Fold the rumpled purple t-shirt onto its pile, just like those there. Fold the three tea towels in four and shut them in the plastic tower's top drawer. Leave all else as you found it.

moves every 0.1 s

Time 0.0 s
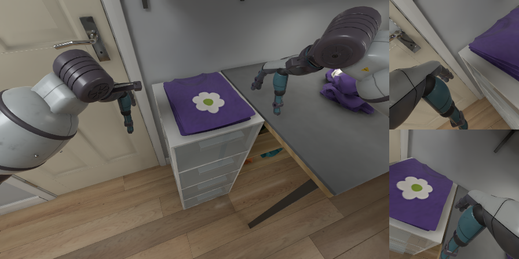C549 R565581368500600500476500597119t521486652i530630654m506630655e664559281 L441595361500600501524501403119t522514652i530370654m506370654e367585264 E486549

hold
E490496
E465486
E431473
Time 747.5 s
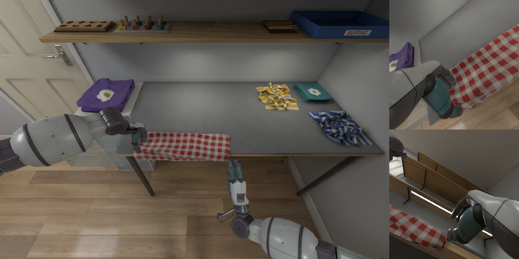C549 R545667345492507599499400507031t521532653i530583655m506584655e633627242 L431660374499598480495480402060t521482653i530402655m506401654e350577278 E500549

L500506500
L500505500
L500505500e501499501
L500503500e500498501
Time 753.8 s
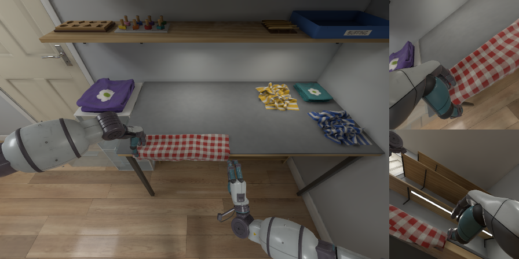C549 R545666345492507599499400507031t521532653i530583655m506584655e633627242 L431659368499598481495481402060t521483653i530403655m506402655e348576274 E500549

L500491500i500499500
L500494500
hold
hold
hold
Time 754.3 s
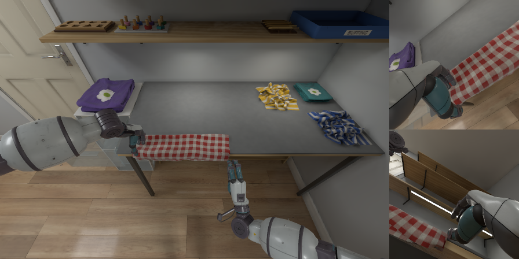C549 R545667345492507599499400507031t521532653i530583655m506584655e633627242 L431657368499598480495480402060t521483653i530402654m506402655e347575274 E500549

L508493504503504499500t500497500i500502500m500503500
L516486507505509498500t500495500i500505500m500504500
L520483508506512498500t500499500i500501500m501500500e501495505
L520484508507512499500t500491499i500506499m500503499e501495505
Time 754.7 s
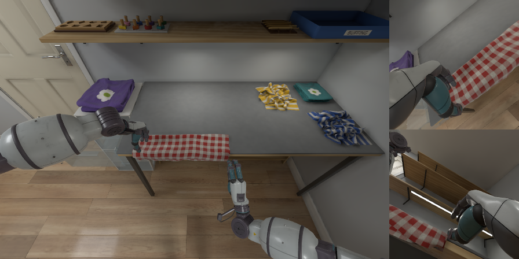C549 R545667345492507599499400507031t521532653i530583655m506584655e633627242 L436652370499599486484486402054t522479653i530405655m506405655e348574276 E500549

L520484508507512498500t500499500i500501500m500502500
L519485508506512498500t500498500i500502500m500501500
L519484508506512498500t500490499i500507500m500504500
L521485508506512498500t500501500i500500501m500500501
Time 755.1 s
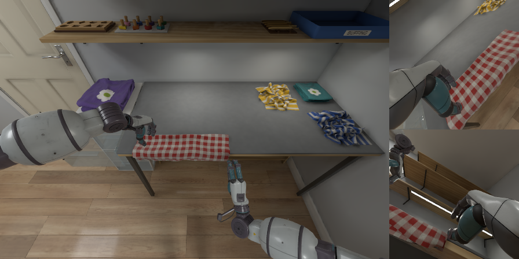C549 R545667345492507599499400507031t521532653i530583655m506584655e633627242 L444646375499600496467496406046t522474653i530409654m506407654e349573278 E500549

L528490508504513498500i500498500m500499500
L536496509502514499500i500496500m500498500
L539499510500515500500e519505528
L540499511500515499500e520503529
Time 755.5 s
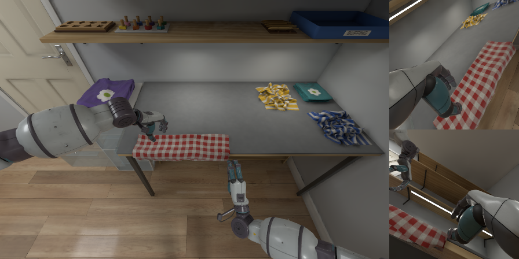C549 R545667345492507599499400507031t521532653i530583655m506584655e633627242 L458643378500600500448500415050t521477653i530407655m506407654e354575286 E500549

L540497511500515499500
L540499509500515500500
L540497510500515500500
L540498509500516499500
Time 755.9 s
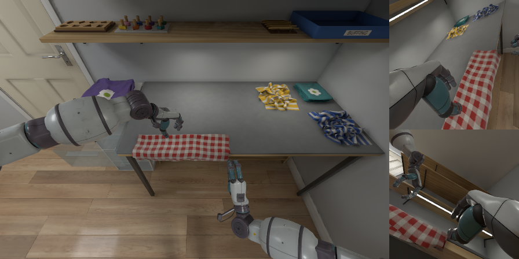C549 R545667345492507599499400507031t521532653i530583655m506584655e633627242 L475642383500600500430500428050t521477653i530407655m506407654e364577299 E500549

L540498510500516499500e527501528
L540499509500515499500e529500528
L540498510500515499500
L540498509500515500500
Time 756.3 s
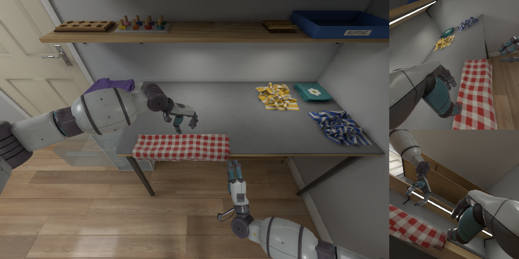C549 R545667345492507599499400507031t521532653i530583655m506584655e633627242 L493641387500600500416500446050t521477653i530407655m506407654e377577311 E500549

L540499510500515500500
L541499509500515500500
L542505506500514500500e538504522
L544511503500513500500e541506521
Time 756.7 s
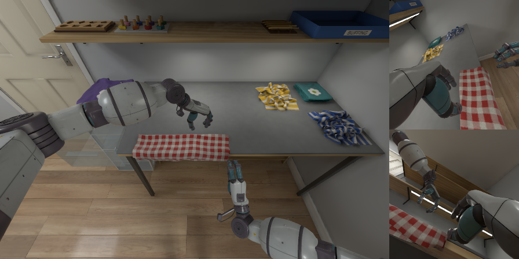C549 R545667345492507599499400507031t521532653i530583655m506584655e633627242 L510642391500600499406499466050t521477653i530407655m506407654e392579321 E500549

L545515502500512501500e543508519
L546516501500512501500e545509517
L546515501500512501500e547508516
L546515501500512501500e549507514
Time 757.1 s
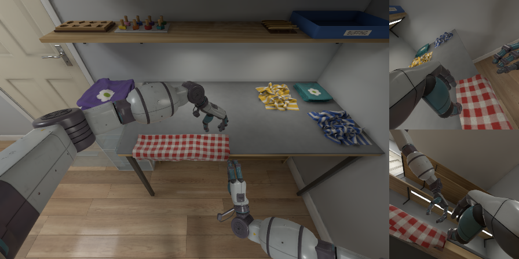C549 R545667345492507599499400507031t521532653i530583655m506584655e633627242 L529648392498600499401498484050t521477653i530407655m506407654e412583329 E500549

L546515501501512501500
L542513502501512501500
L526509501
L509503500
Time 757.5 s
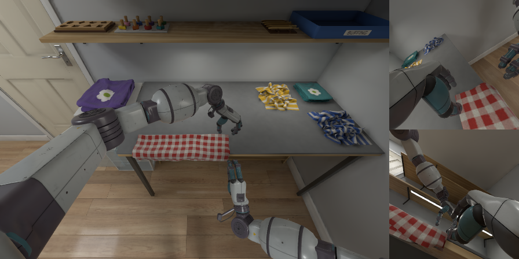C549 R545667345492507599499400507031t521532653i530583655m506584655e633627242 L546654392496600499400496500050t521477653i530407655m506406654e430585333 E500549

L499500500
hold
L499500500500500500500
L501500500
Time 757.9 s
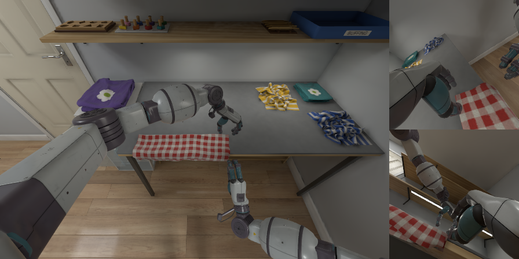C549 R545667345492507599499400507031t521532653i530583655m506584655e633627242 L546654393496600500400496499050t521477653i530407655m506406654e431586333 E500549

R500501500t500497500i500503500m500503500 L501501500500501500500
R499503500500501500500t500494500i500507500m500506500 L500502499
R498504501t500491500i500509500m500509500 L500503499
R498505501500501500500t500489500i500510500m500510500 L500503499500501500500
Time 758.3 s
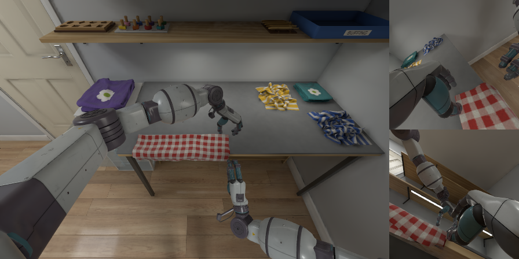C549 R545668345492507599499400507042t521527653i530590655m506590655e632628242 L546655392496600500400496500050t521477653i530407655m506406654e431586333 E500549

R498505501t500489500i500510500m500511500 L501504499
R498505501 L501504499
R497504501500501500500 L501503499500501500500
R497504501 L501503499
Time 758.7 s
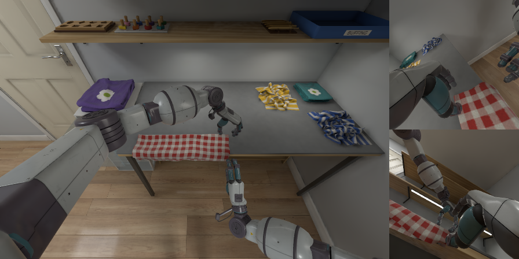C549 R544670346493507600499400507063t521517653i530599655m506600655e630630243 L546656392496600500400496502050t521477653i530407655m506406654e431587332 E500549

R498505501499501500500 L501503499
R499505501 L501504499500501500500
R498504501500501500500 L500503499
R498504502 L500504500
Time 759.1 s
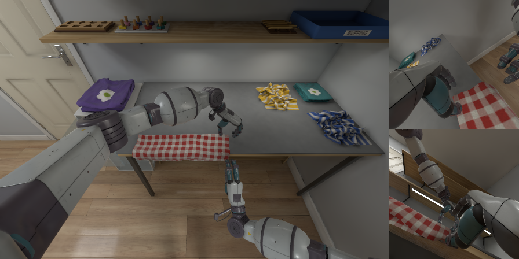C549 R543672346495507600499400507064t521516653i530600655m506601655e628631243 L547658391496600500400496503050t521477653i530407655m506406654e432588332 E500549

R499504504 L500503500
R499504504 L500504500
R499504503 L500504500
R499505503 L500504500
